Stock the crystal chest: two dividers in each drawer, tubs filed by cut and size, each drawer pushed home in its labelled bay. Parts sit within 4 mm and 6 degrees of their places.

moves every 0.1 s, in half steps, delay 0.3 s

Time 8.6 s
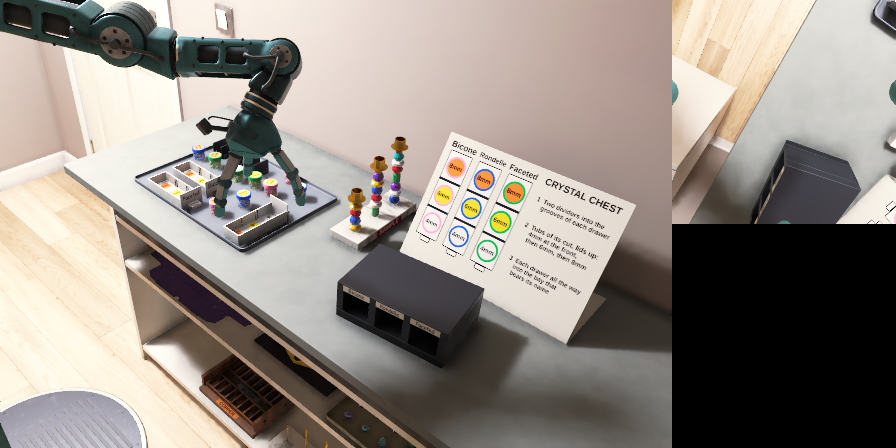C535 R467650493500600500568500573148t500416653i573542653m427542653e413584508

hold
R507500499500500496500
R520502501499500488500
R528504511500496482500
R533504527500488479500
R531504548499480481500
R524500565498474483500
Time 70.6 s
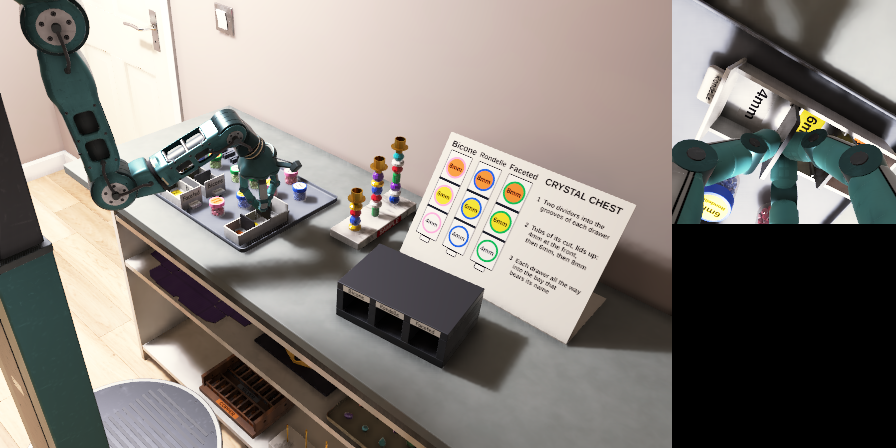C535 R460703564503600502431504428001t500489652i506503652m494504652e389667524

R500512500
R500512500
hold
hold
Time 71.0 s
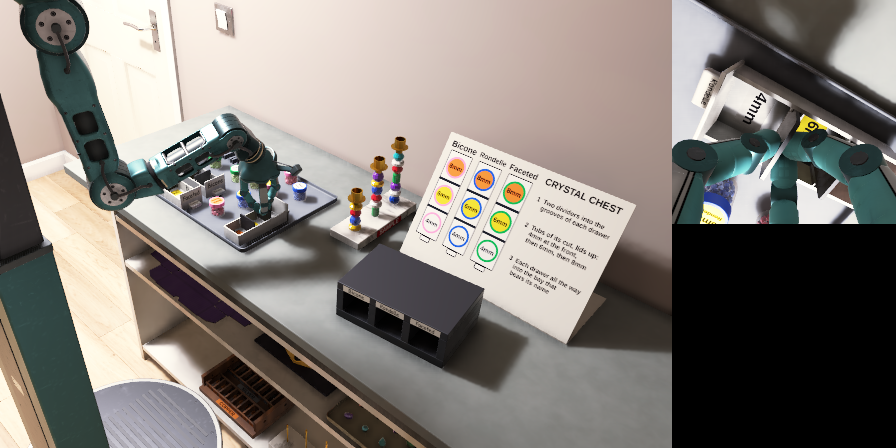C535 R460706564503600502431504428001t500489652i506503652m494504652e388667524

R500500500
hold
Rt500509495i489494493m511494493
Rt500504498i495497497m504497497
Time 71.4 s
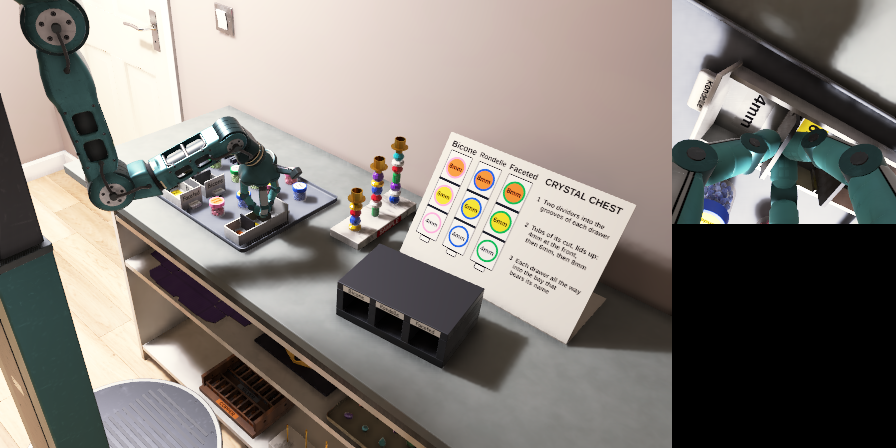C535 R460707564503600503431504428001t500489652i506503652m494504652e388667524

Rt500499500i501500500m499500500
Rt500499500
Rt500498500i502501500m499501500
Rt500498500i502501500m498501500
Rt500498500i503502500m498501500
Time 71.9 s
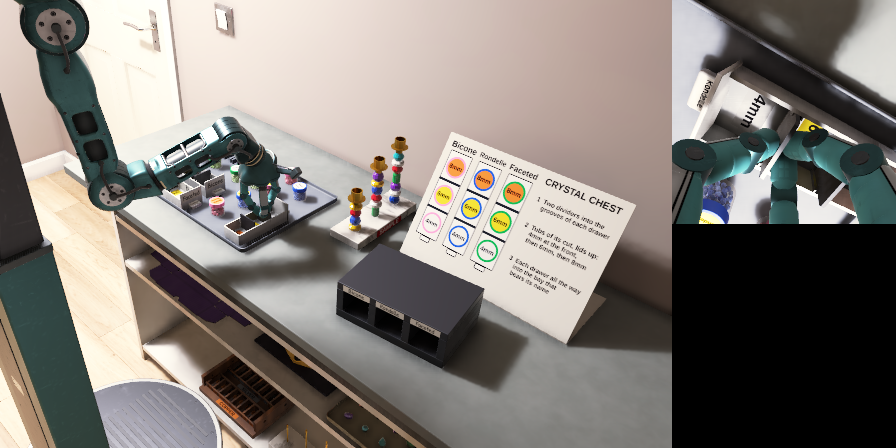C535 R460707564503600503431504428003t500487652i507504652m493504652e388667524

Rm498501500
Ri504502500m497502500
Rt500501500m497502500
hold
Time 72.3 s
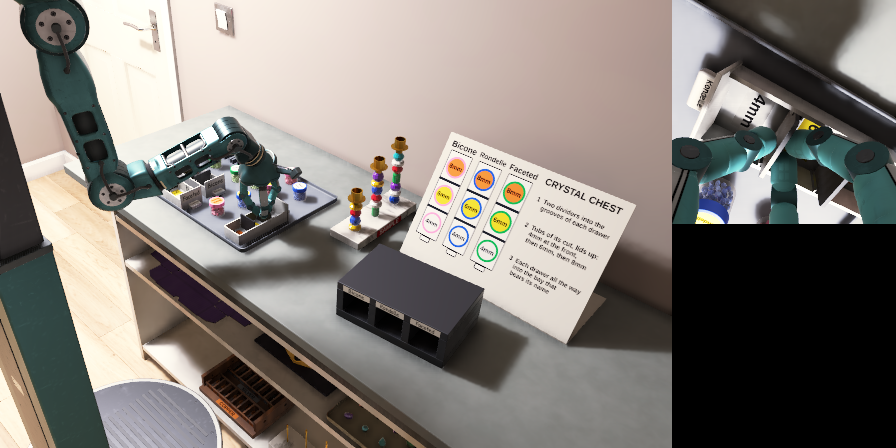C535 R460708564503600503431504428008t500485652i509505652m491505652e388667524

R500492500
R499478502
R498458508500494500500
R494444520500488500500t500499500
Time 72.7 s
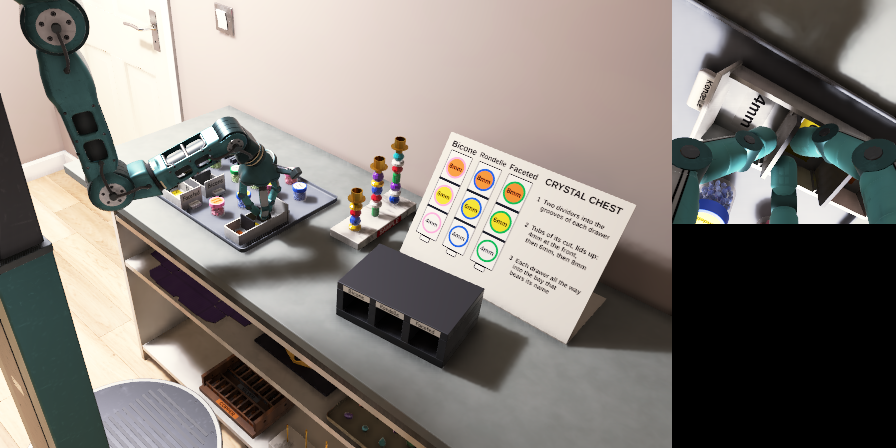C535 R460707564503600503431504428013t500485652i512507652m488507652e388667524

R488456548498470499500m499500500
R480480580497450501500
R475494598497440501500
R474496604497436501500
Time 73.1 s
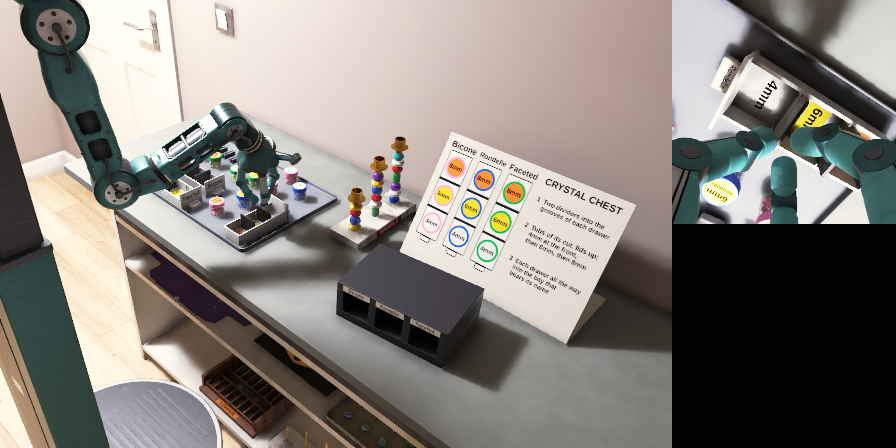C535 R460698567504600503436505423013t500485652i512507652m488507652e390667525

R472498603497436501500
R472496603499436502500
R473496601499438502500
R474496602499436502500
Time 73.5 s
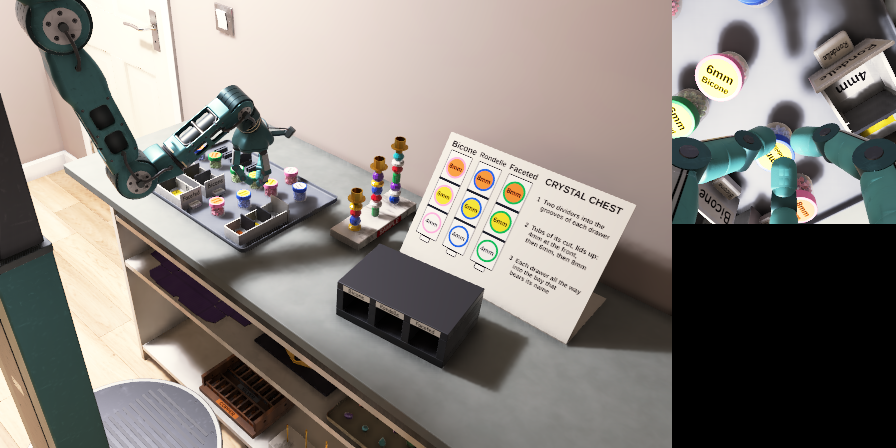C535 R454697587503600501474502403014t500485652i513507652m487508652e397665532

R474498602499436502500
R473496601499436502500
R473496601501438503500
R474496599501438503500
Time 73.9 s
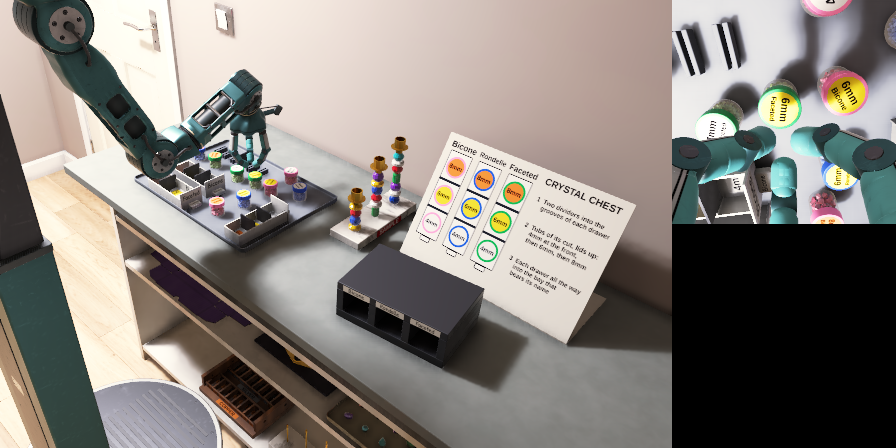C535 R448696608502600500520500402014t500485652i513507652m487508652e405660545

R476502587502446501500
R479510573502456501500
R488520543500472500500
R496524516
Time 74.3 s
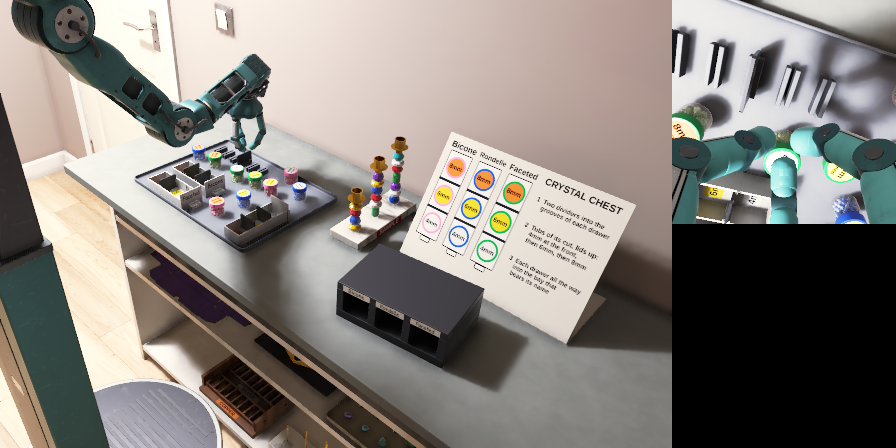C535 R443696629500600500561499421014t500485652i513507652m487508652e413650561

R500520500
hold
hold
hold
